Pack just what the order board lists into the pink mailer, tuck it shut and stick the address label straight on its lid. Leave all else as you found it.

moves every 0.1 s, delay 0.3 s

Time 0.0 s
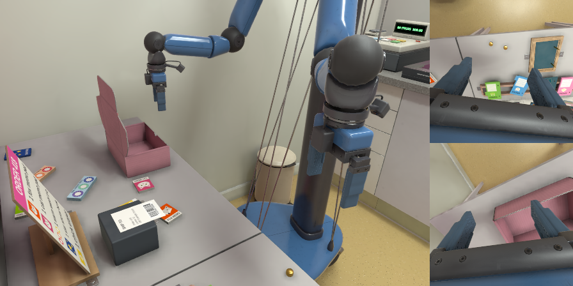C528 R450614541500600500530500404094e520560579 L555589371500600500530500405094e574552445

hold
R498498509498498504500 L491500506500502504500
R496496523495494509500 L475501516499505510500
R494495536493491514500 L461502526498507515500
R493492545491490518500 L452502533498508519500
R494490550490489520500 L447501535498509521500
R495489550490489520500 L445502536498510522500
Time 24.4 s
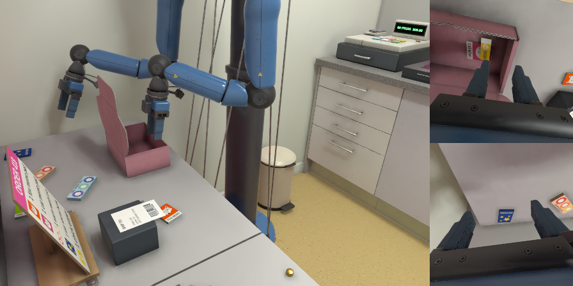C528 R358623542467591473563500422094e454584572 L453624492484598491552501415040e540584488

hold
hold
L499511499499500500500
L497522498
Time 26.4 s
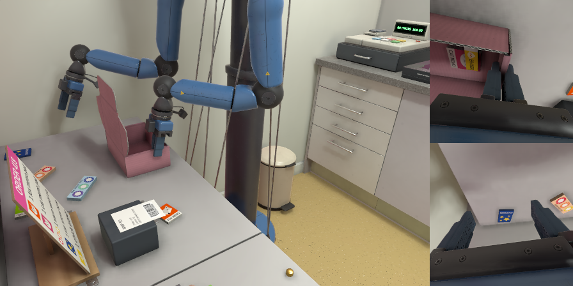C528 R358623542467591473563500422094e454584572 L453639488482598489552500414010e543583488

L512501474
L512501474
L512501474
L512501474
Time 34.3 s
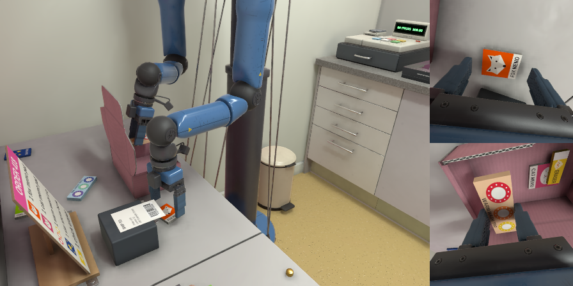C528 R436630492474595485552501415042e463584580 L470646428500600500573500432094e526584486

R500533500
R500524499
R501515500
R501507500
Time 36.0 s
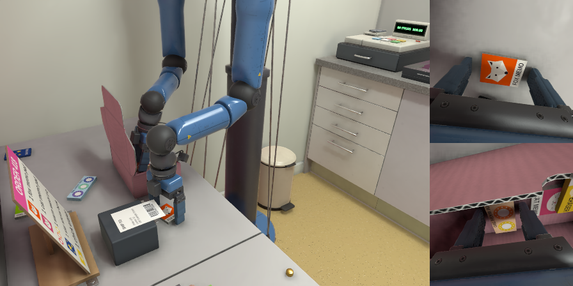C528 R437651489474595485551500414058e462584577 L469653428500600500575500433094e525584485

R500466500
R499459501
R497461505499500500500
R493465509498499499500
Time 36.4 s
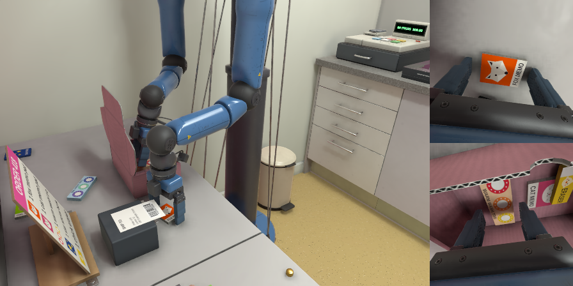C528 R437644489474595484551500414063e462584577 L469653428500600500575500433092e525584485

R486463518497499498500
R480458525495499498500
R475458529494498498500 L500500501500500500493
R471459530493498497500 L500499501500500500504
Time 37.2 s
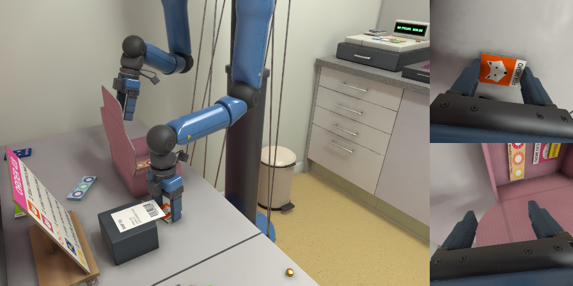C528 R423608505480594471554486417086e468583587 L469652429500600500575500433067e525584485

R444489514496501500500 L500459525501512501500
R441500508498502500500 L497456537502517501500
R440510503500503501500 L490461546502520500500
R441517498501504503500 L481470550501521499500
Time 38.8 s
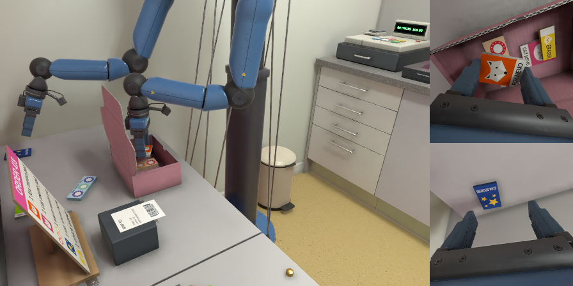C528 R331630512464591478543495410086e427576558 L442639492501600500502500400067e521584489

R491521502 L500508500
R498507501
R501501500
hold
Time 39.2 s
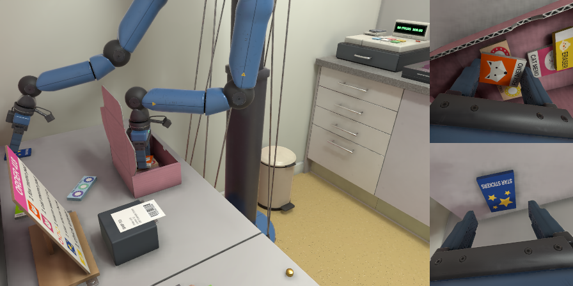C528 R318644513460590482540500408086e413567553 L441649492500600501502501400067e521584489

hold
hold
R500509497 L500500501500500500516
R500516495
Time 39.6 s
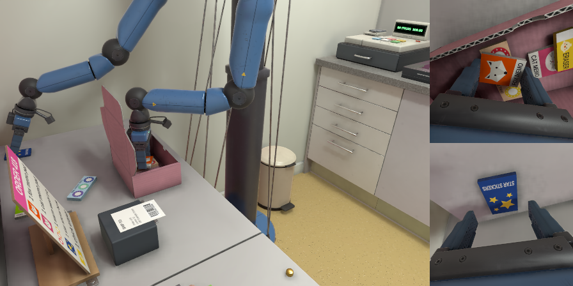C528 R318645513460590482540500408086e411567552 L442649492500600501502501400067e521584489

R499515497
R500511499
R500505500
hold
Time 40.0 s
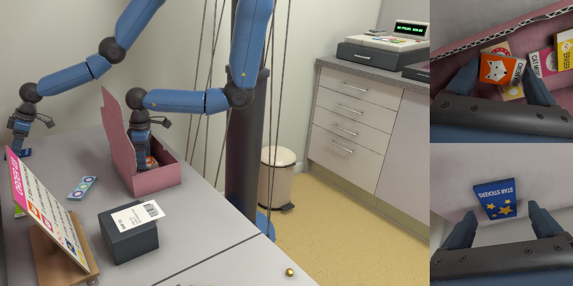C528 R318649512460590482540500408086e409565551 L441649492500600500502500400081e521584489

hold
hold
R500500500500500501464
hold
R501500500500500500500
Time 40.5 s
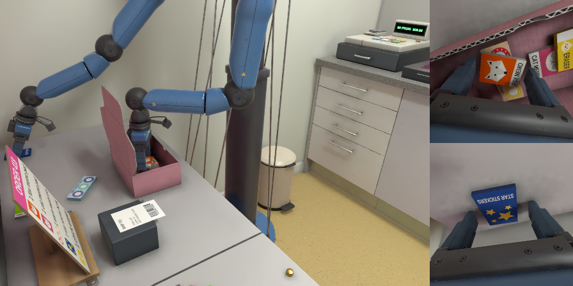C528 R318652512460590482540500408086e407562550 L441649492500600501502501400083e521584489

hold
hold
hold
hold
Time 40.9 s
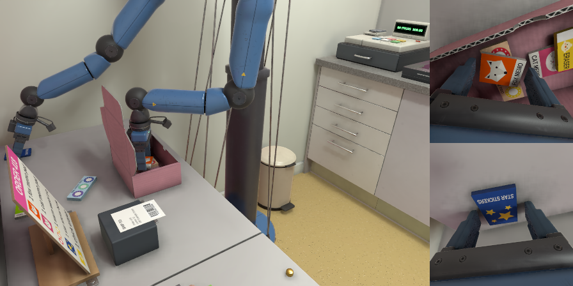C528 R318652512459590482540500408068e407563550 L441649492500600501502501400083e521584489

hold
R500497500500500500494 L500494499
R500491500 L500483499
R506486501500498500500 L501472499
R519483501501496499500 L501463500
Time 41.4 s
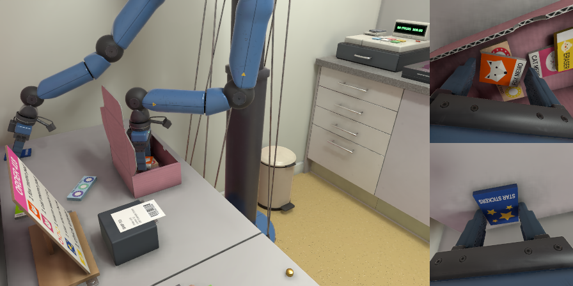C528 R318652512459590482540500408055e407563550 L441649492500600501502501400083e521584489

R534483504501492499500 L505460494498503500500
R546486507501489499500 L513462482495508502500
R555489509502487498500 L519464471492512503500
R560490511502486498500 L522462464490515504500
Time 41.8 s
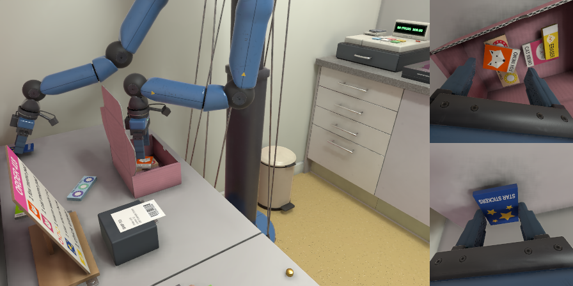C528 R323645512461590481544501410055e414569553 L442635492500600500501500400083e521584489

R561490513502486498500 L522460458488516504500
R561489515502487498500 L520460455488516505500
R561489516502487498500 L517461453488516505500
R561489516502486497500 L513463450487517504500
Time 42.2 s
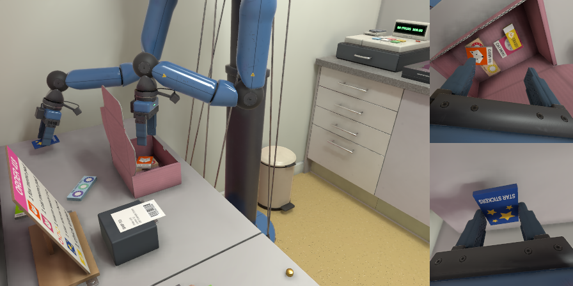C528 R348640517467592477561501421055e437580562 L450618478493599489483488402083e528585489

R560487515502486497500 L509469447488518503500
R561486513502486497500 L504480442490519502500
R561486510502485498500 L499493440491520502500
R562485503500484498500 L496508440493521500500
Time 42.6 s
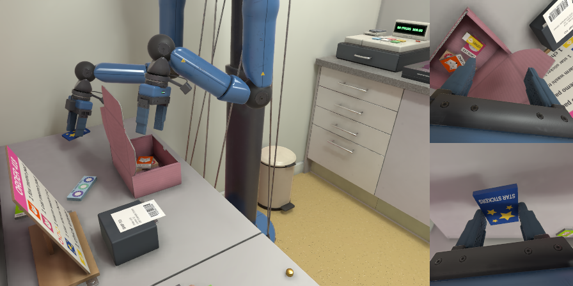C528 R374635524475593474576502435055e459584572 L456602457481595475461469413083e535584490

R561485494499484498500 L496518445494520499500
R559487483498483498500 L496522454495516500500
R555490472497482499500 L497518467496511501500
R549494461496482500500 L499510484
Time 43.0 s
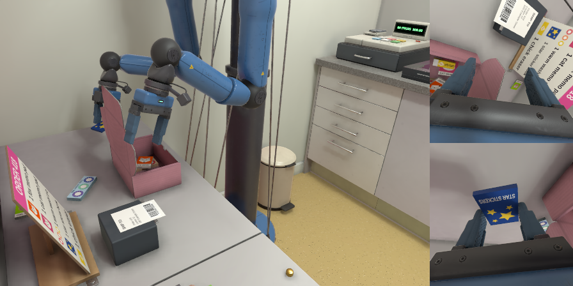C528 R401628526484594470588500453055e478583582 L456601432471592473437461433083e530584490

R544499453495482500500
R537504447495483500500
R531509447495485501500
R523514455496489501500
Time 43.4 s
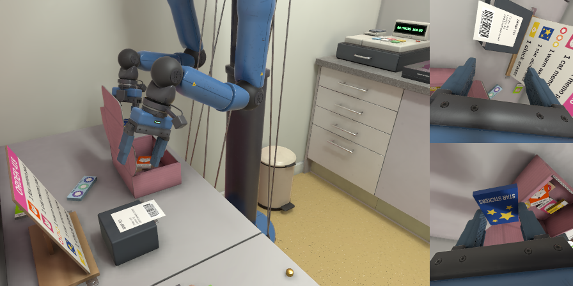C528 R424624513492593464598499478055e481580594 L455607421467591474429458443083e527584487

R516518466496492500500
R509522478497495500500 L500500500
R505526489499497501500
R502530495
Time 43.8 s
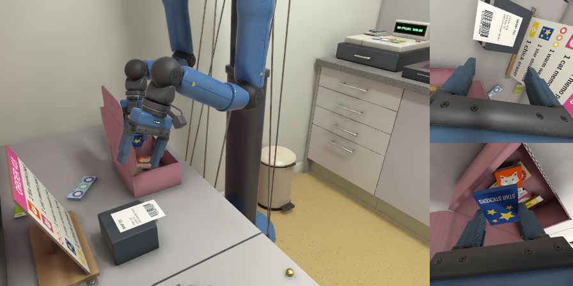C528 R436629493499590457600500498055e470582591 L455607421467591473429458443083e528584488

R500529499
R499521500
R500512500
hold
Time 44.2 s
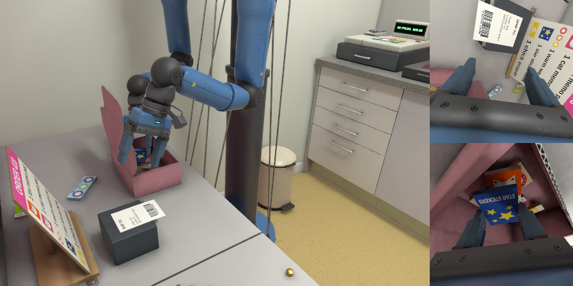C528 R438641488500590456600501502055e468583588 L455607421467590473429457443083e528584488

hold
hold
R500500500500500500516
hold
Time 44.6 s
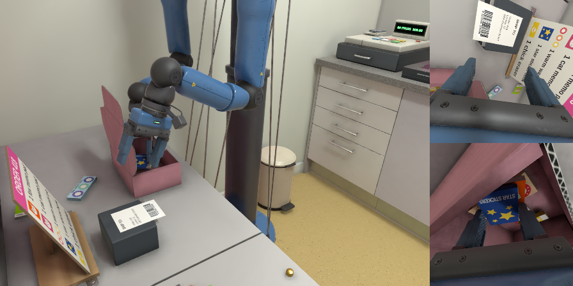C528 R438645488500590456600501502055e467583588 L455607421467591473429457443083e528584488

hold
hold
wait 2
R500499501
R500490501
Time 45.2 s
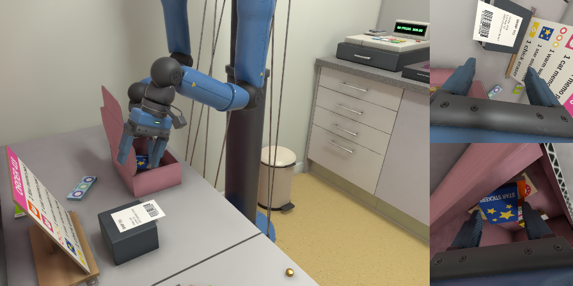C528 R438645488500590456600501502071e467583588 L455607421467591473429457443083e528584488

R500479500
R499465503500500499500
R499454509
R497447518
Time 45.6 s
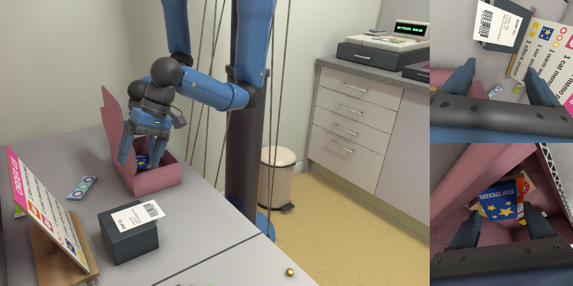C528 R438642488500590456600501502071e468583588 L455607421467591473429457443083e528584488

R495445526501500499500
R490444527
R483445523500500501500
R477453516
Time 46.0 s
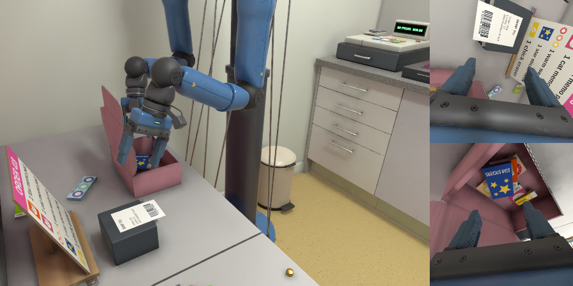C528 R437622494501590456600500501071e469582591 L455607421467591473429457443083e528584488

R473465510
R480480504500500500500
R492493501
hold
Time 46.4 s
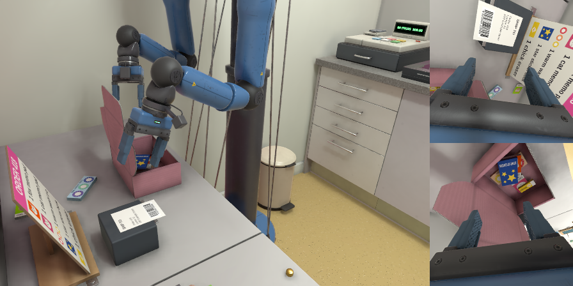C528 R429600503501590456600500502071e472583588 L455607421467590473429457443083e528584488

hold
hold
R500499500
B498501499
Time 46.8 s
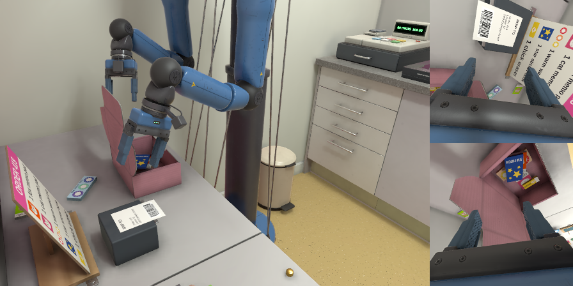C528 R426596504501590456600500502071e470584583 L454607421467591473429458443083e528584488

B492504496
B482509492
B472515487
B463519483
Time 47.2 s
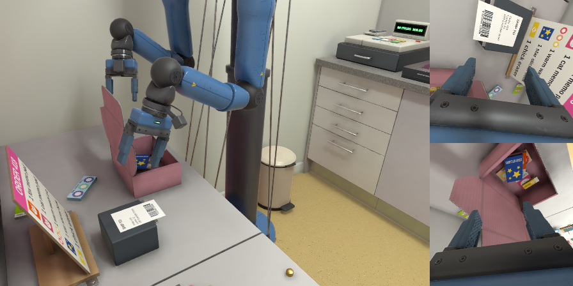C528 R426596504501590456600500501071e470584583 L455607421467591473429458443083e528584488

B457522481
B453524479
B453525478
B456524479
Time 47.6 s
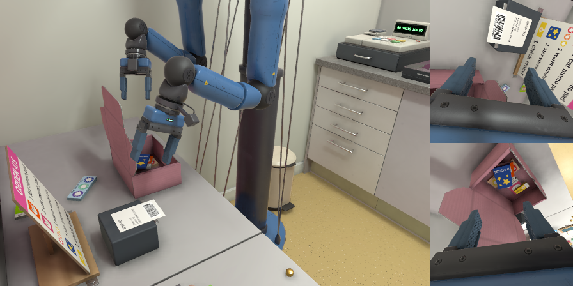C528 R439596511499590456600500497071e484584587 L464607427466591475427458447083e538584489

B461521482
B468517484
B476512488
B486507493
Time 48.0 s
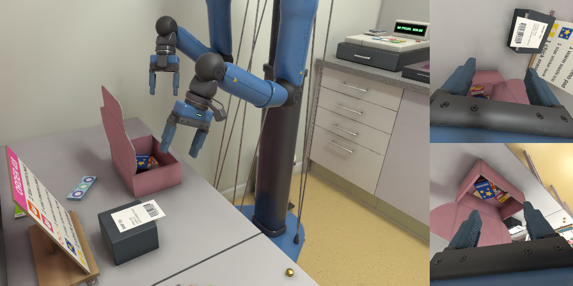C528 R460596520495590456600500490071e510584593 L480607434464590477424457451083e557584492

hold
hold
hold
hold
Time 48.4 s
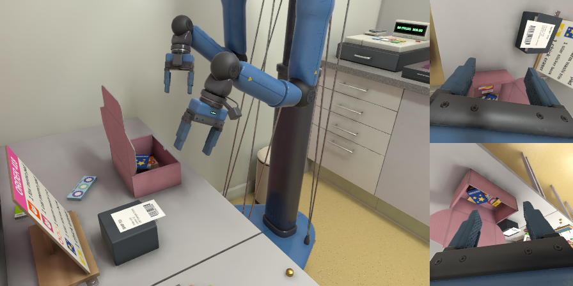C528 R470596523494590456599501487071e524584595 L487607437463590478422457454083e568584493

hold
hold
R487498496500495500500 L486492499507501499460 B500500500
R469498491499491500500 L467486498514503499460
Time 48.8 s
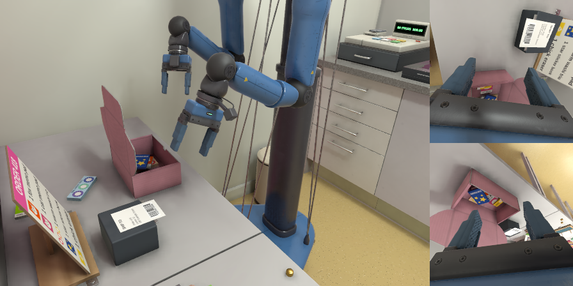C528 R468597523495590456599500487071e523584595 L485607437464591478422458454083e567584493

R454497485498489500500 L452481494518503499460
R447496482498487501500 L444478493520503499461
R447494482497487503500 L444477496522504499500
R449492483496489504500 L449482501524504498500
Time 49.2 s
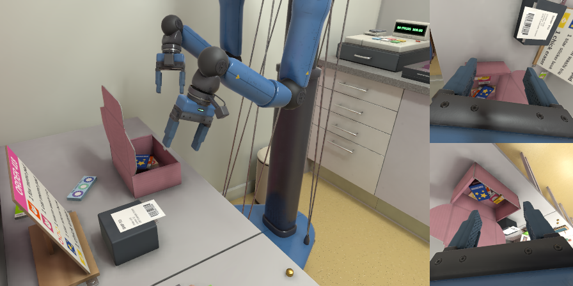C528 R461595521498589455600500496071e518584589 L477603437464593492421465450072e559584486

R449491483496489504500 L460493510525504496500
R449493482497487503500 L472504516523504494500
R449499483499484501500 L485506512515503495500
R451505484501482498500
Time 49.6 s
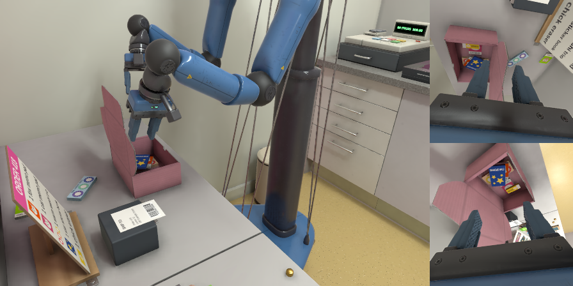C528 R436593512504587451599504515071e497582577 L453595436468591526417486446040e534573467

R459511488502481497500
R471513493502482497500
R486508497502489498500
R497502500
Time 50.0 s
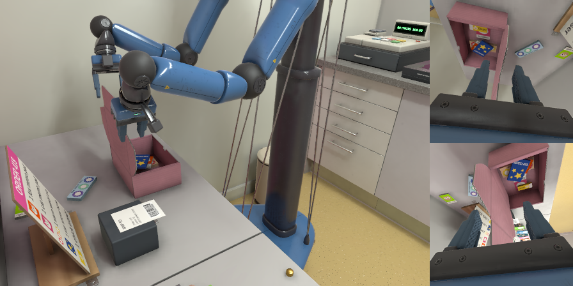C528 R414593505518586453592503540071e474573567 L447596440474587543415501448040e525566461

hold
hold
hold
R500501499
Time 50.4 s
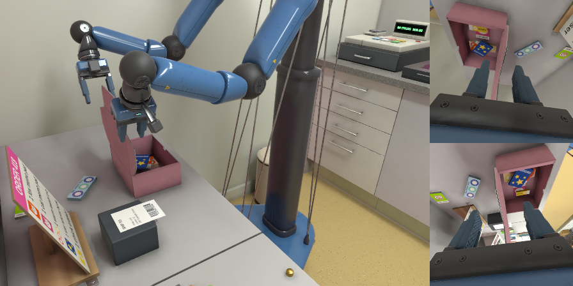C528 R409596504526587457585500552071e463565562 L448596440474587543415500448040e525566461

R502506497503500502469 L498505503496500498500
R505513493509500506500 L495513508490501494500
R507518491514500508500 L494519511487502492500
R507521490515500509500 L494521511486501492500
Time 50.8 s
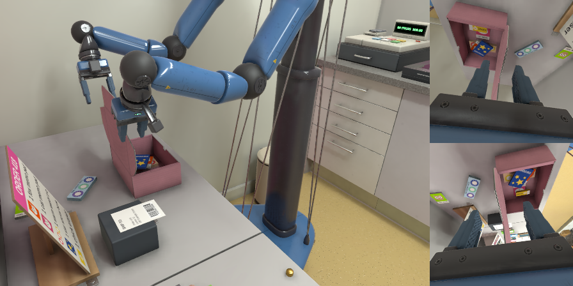C528 R409597504526587458585500552071e464565562 L448597440474587542415500448040e525566461

R505517493511500507500 L496517507489500494500
R502508497 L499508503494500497500
R500501499501500501500
R500499500
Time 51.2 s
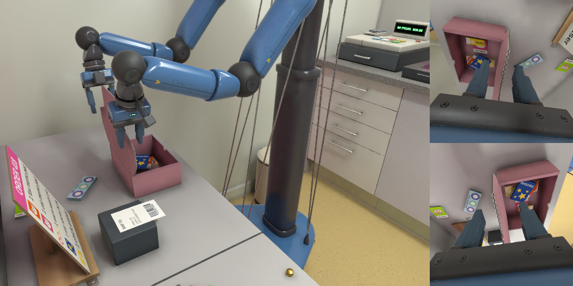C528 R412605500515596476585500552051e468566557 L445605444485596525414500449040e522566467

hold
hold
hold
R500499500500500500460 L500500500500500500460
hold
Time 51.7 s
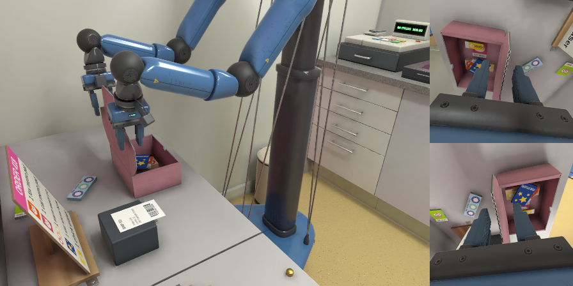C528 R412606500514597478585500552040e469566556 L445606444486597522414499449040e522567468

hold
hold
hold
hold
hold
